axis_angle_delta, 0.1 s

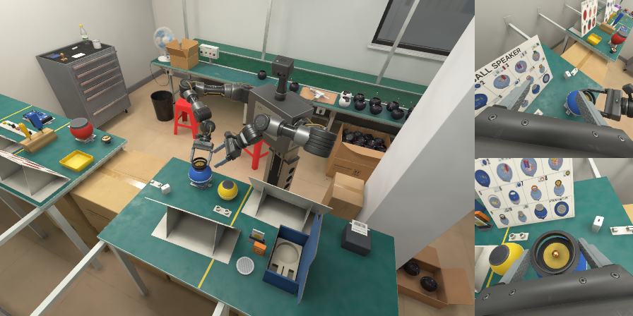R 543 -80 178, 59 49 -64, 64 -77 0, 91. L 564 123 381, 67 -38 -64, -50 -87 0, 88. Base. Camera 1003 799 1140, -47 -56 -68, -80 60 5

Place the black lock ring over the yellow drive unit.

right position: 0.0 0.0 -0.4; rotation: -0.06 -1.00 0.00 0.5; gripper: 8.1
left position: 0.0 0.0 0.0; gripper: 8.9
base: 0.0 0.0 0.0
